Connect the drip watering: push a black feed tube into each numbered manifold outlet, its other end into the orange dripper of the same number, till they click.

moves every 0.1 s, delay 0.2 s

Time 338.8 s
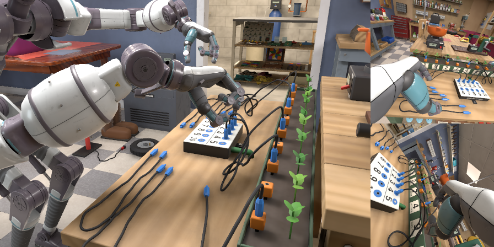C521 R527564428563576484564461566016t524532634i526583635m509554593e377577395 L514551548494576435400501510050t521491653i521394654m508446593e434526686

R480500485515506511500
R480500486515506511500
R480501486515507511500
R480501486515507511500
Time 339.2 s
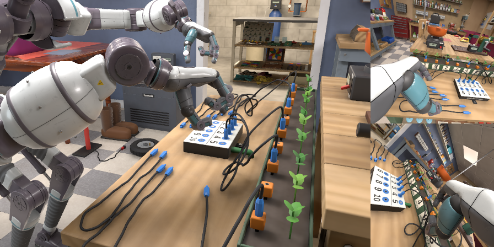C521 R517564422549587496576459550016t524532634i526583635m509554593e372576392 L514551548494576435400501510050t521491653i521394654m508446593e434526686

R480501486515506511500
R480501485514506510500
R479503485514506510500
R479506486515507511500
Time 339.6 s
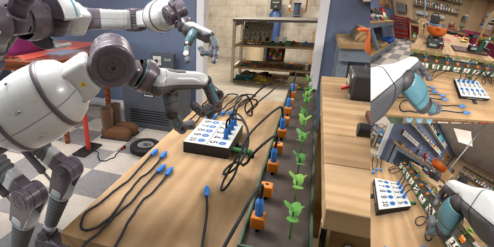C521 R508565417535593512587463533016t524532634i526583635m509554593e366575389 L514551548494576435400501510050t521491653i521394654m508446593e434526686

R480509486515507511500e484497493
R481512487515506511500
R481516487515506511500
R483522488515506511500
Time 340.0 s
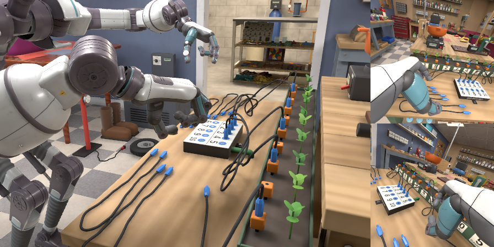C521 R498567412523593530594471516016t524532634i526583635m509554593e360574386 L514551548494576435400501510050t521491653i521394654m508446593e434526686

R486526489514507510500
R488531490514507510500
R492534490514506510500
R505536486513505509500
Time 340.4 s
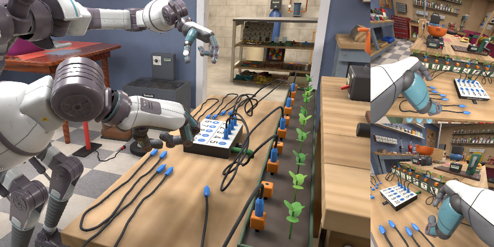C521 R490576407513587548599484502016t524532634i526583635m509554593e353576386 L514551548495576435400501510050t521491653i521394654m508446593e434526686

R520535482510504508500
R535526480506503505500
R544513481
R542505484
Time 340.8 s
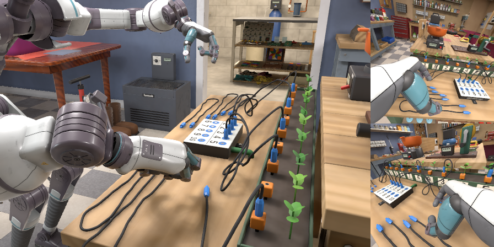C521 R492590402506577563600498492016t524532634i526583635m509554593e355581389 L514551548495576436400501510050t521491653i521394654m508446593e434526686

R534501488
R519500494
hold
hold
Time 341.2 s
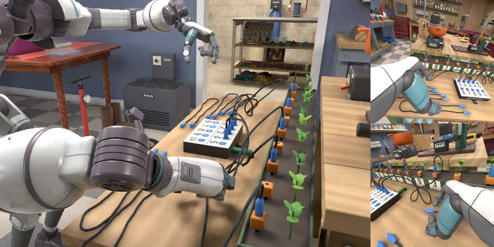C521 R508594395505576565600500492016t524532634i526583635m509554593e374578394 L514551548495576436400501510050t521491653i521394654m508446593e434526686

hold
R502505507499500499500
R504510513
R503512512
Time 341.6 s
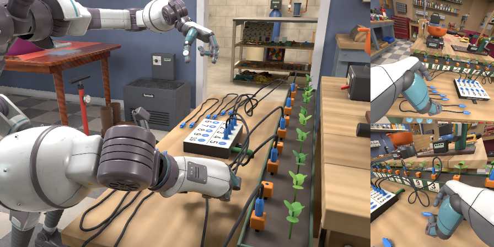C521 R510594394506576564600500491016t524532634i526583635m509554593e375577394 L514551548495576436400501510050t521491653i521394654m508446593e434526686

R501510505
R500509501
R500509500
hold
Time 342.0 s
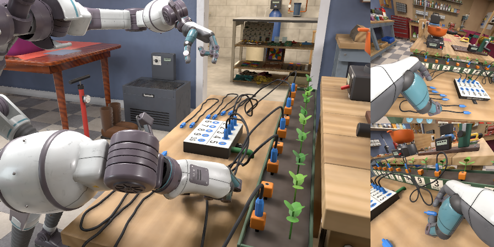C521 R511598399506577564600499491016t524532634i526583635m509554593e375580396 L514551548494576435400501510050t521491653i521394654m508446593e434526686

R500503500
Rt499500500
hold
Rt498501500i500499500
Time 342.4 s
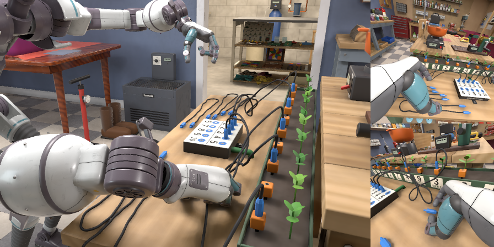C521 R511600398506577564600499491015t525533633i526583635m509554593e375581396 L514551548495576435400501510050t521491653i521394654m508446593e434526686

Rt499505500i501495500
hold
Ri500495500
Ri500495500
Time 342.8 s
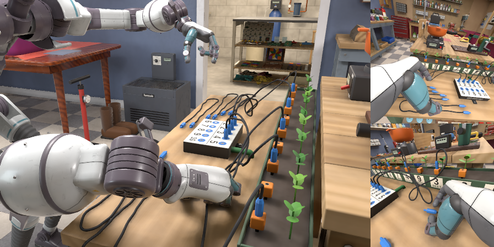C521 R511600398506577564600499491014t525534633i526582635m509554593e375581396 L514551548495576435400501510050t521491653i521394654m508446593e434526686

Ri501495500
Rt499502500i501495500
Rt499503500i501495500
Rt498504500i500495500
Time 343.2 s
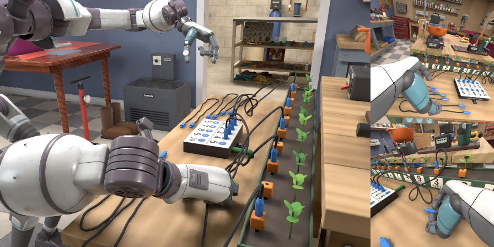C521 R511600399506577564600499491007t526537633i527575635m509554593e375581396 L514551548495576435400501510050t521491653i521394654m508446593e434526686

Rt498504500i500495500
Rt498504500i500495500
Rt499502499i500498499
Rt500507497i501494496m500500497
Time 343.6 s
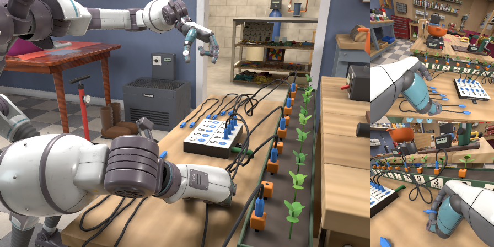C521 R511600399506577564600499491001t525540633i527569636m509554593e375581396 L514551548495576435400501510050t521491653i521394654m508446593e434526686

Rt500511495i502490494m500499496
Rt500512495i502489494m500500496
R500500500m500500496
R500497500m500500496
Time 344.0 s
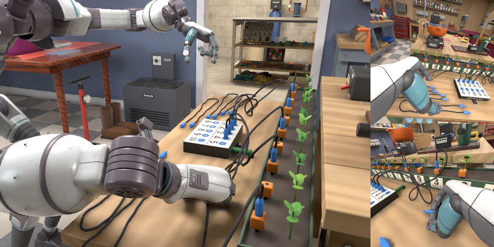C521 R511600399506577564600499491000t525541633i527568635m509554590e375581396 L514551548495576435400501510050t521491653i521394654m508446593e434526686

R500494500t501510496i502491495m500500496
R500491500t500506498i501494497m500500496e500494496
R500489500t500505498i501495497m500500496
R500489500m500500496
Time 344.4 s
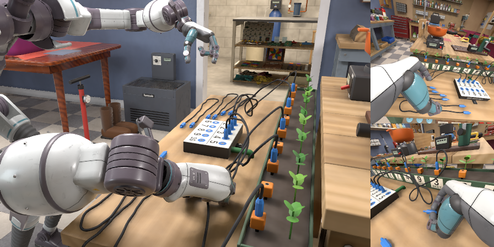C521 R511599399506577564600499491000t524542633i527568635m509554585e375581396 L514551548494576436400501510050t521491653i521394654m508446593e434526686

R500489500m500501497
R500489500
R500493500
hold
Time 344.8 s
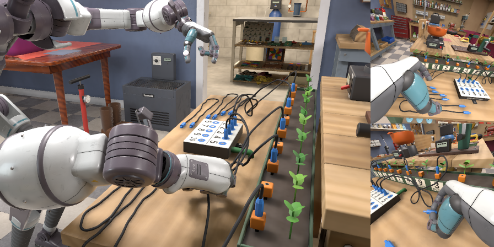C521 R511594399506577564600499491000t524542633i527568635m509554580e375578395 L514551548495576435400501510050t521491653i521394654m508446593e434526686

hold
hold
hold
R490496505498498498500t501506498i501494497m500501499
R481491510496497496500
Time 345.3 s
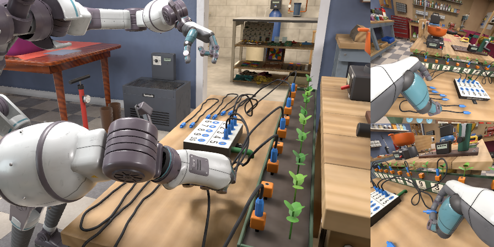C521 R511593398506577564600499491000t524542633i527568635m509555579e375578394 L514551548494576435400501510050t521491653i521394654m508446593e434526686

R480489511493494493500
R485489512491491490500t501508497i501492496
R491490513490490489500t502509496i502491495
R494492514490490489500t501508497i501492496
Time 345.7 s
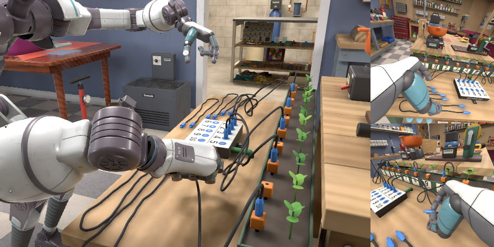C521 R504589402509581558600491498000t524542633i527568635m509556579e368580392 L514551548494576435400501510050t521491653i521394654m508446593e434526686

R497491515490490489500t501506497i501494497
R500492516489490488500
R502493516489490488500
R503494516490490489500
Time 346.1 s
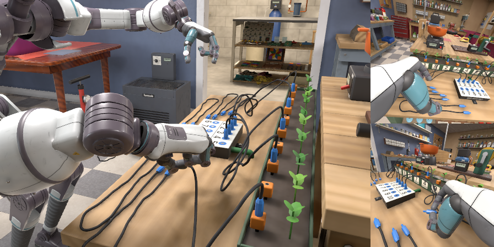C521 R503586408516587546596475515000t524542633i527568636m509556579e364581392 L514551548494576435400501510050t521491653i521394654m508446593e434526686

R505493515490490489500
R505494514489490489500
R505495514489490488500
R506495514490490488500
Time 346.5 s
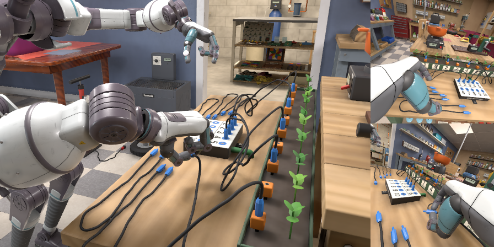C521 R505583414525591534586463534000t524542633i527568636m509556579e365583393 L514551548494576435400501510050t521491653i521394654m508446593e434526686

R506495514490490489500
R506495514489490489500e504500502
R506496514489490488500
R505496513490490488500
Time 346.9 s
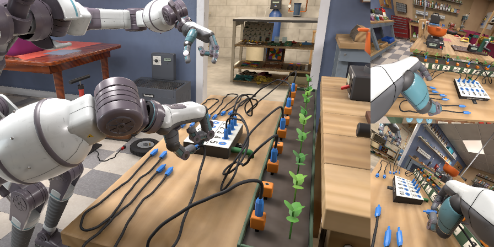C521 R507581420536590524573456553000t525542633i527568636m509556579e366585395 L514551548494576436400501510050t521491653i521394654m508446593e434526686

R505497514490490489500
R505496514489491489500
R505496515489491488500
R504497514489490488500
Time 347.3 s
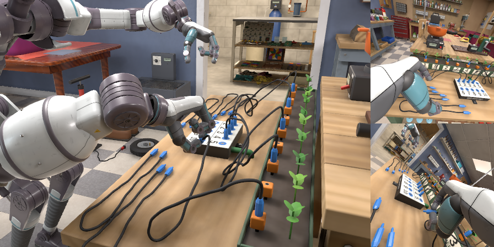C521 R510579425549586516556455570000t525542633i527568636m509556579e368586397 L514551548494576436400501510050t521491653i521394654m508446593e434526686

R504498514489490489500
R504498514489490489500
R504498515490490489500
R504498516490490488500
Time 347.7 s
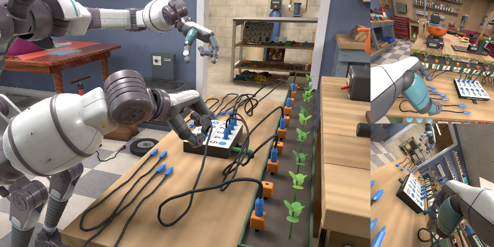C521 R513577431561578510537460584000t525542633i527568636m509556579e370587399 L514551548494576436400501510050t521491653i521394654m508446593e434526686

R505499516489490488500
R506500515489490489500
R507500515489490489500
R508501516489491489500
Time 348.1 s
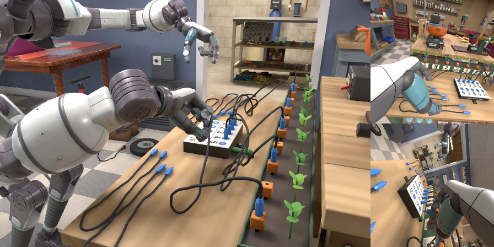C521 R515576438573568509517469594000t525542633i527568636m509556579e372589401 L514551548495576436400501510050t521491653i521394654m508446593e434526686

R510503516489491489500
R512506516490491489500
R518510514494494493500
R521512511
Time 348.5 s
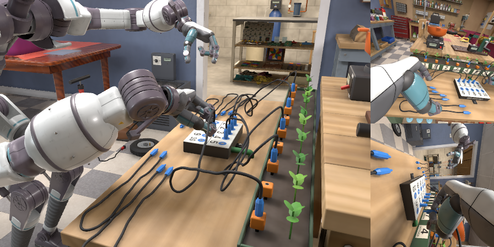C521 R520577444582556510500484599000t525542633i527568636m509556579e375591404 L514551548495576436400501510050t521491653i521394654m508446593e434526686

R514507506499499499500
R504503502499500500500t501508497i502492496
Rt501507497i501493496
Ri501494497
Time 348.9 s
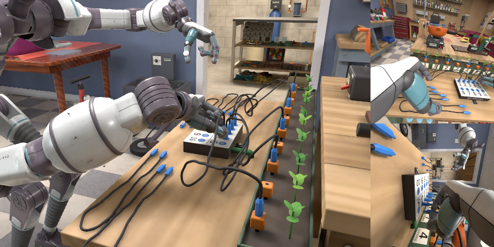C521 R526580448584553511495488599000t525542633i527568636m509556579e381592409 L514551548494576436400501510050t521491653i521394654m508446593e434526686

hold
hold
hold
hold
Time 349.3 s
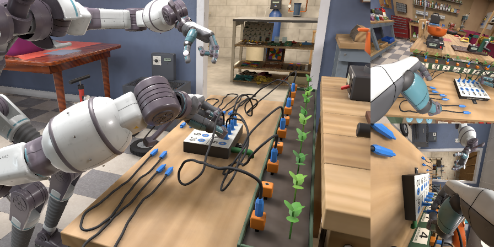C521 R526580448584553511495488599000t525542633i527568636m509556579e381592409 L514551548495576436400501510050t521491653i521394654m508446593e434526686

hold
hold
R500502500500500502500
R500504500499500504500
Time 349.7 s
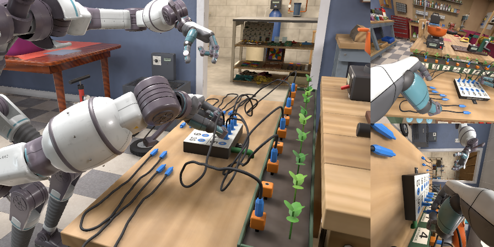C521 R526580448584553510495488599000t525542633i527568636m509556579e381592409 L514551548494576435400501510050t521491653i521394654m508446593e434526686

R500504501499500505500
R499504501499500505500
hold
hold
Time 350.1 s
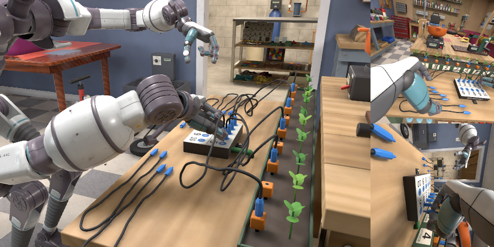C521 R526582448581558510496489599000t525542633i527568636m509556579e382590408 L514551548495576436400501510050t521491653i521394654m508446593e434526686

R500500500
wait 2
R500501500
R500502500
R500504500
R500504500
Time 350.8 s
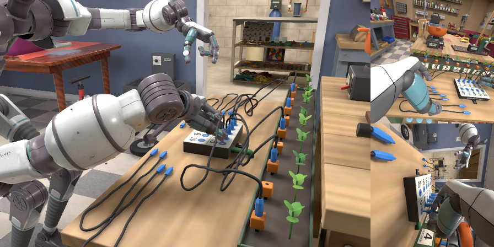C521 R526583449580559510496489599000t525542633i527568636m509556579e383590408 L514551548494576435400501510050t521491653i521394654m508446593e434526686

R500504500
R500503500
hold
Rt501508497i501492496
